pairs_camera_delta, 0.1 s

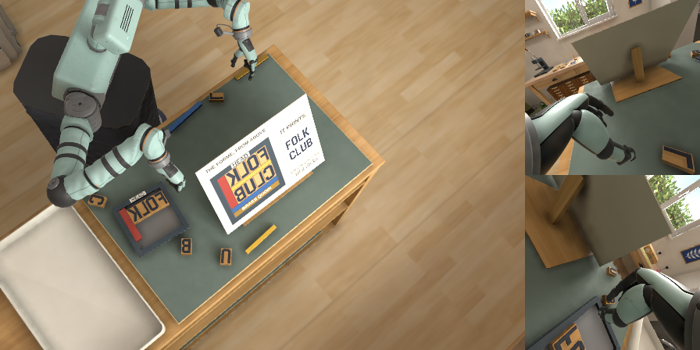R -269 32 1727, -17 46 87, 77 61 -17, 6, tips 13 26 103, 14 51 104, 5 37 62. L -68 -346 1887, -32 60 73, -77 -61 17, 42, tips 13 -2 104, 13 -76 106, 5 -37 62. Base. Camera 1814, 6 -34 -94

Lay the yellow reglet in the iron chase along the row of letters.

R: position x=-16 y=+53 z=-14 rotation rx=-2.3 ry=-1.2 rz=+1.9 grip=+8 thumb thumb_x=-1 thumb_y=-5 thumb_z=+1 index index_x=-2 index_y=+7 index_z=+1 middle middle_x=+0 middle_y=+0 middle_z=+1 | L: position x=+0 y=+0 z=+0 thumb thumb_x=+0 thumb_y=+0 thumb_z=+0 index index_x=+0 index_y=+0 index_z=+0 middle middle_x=+0 middle_y=+0 middle_z=+0 | base forward=+0 left=+0 turn_left=+0.0
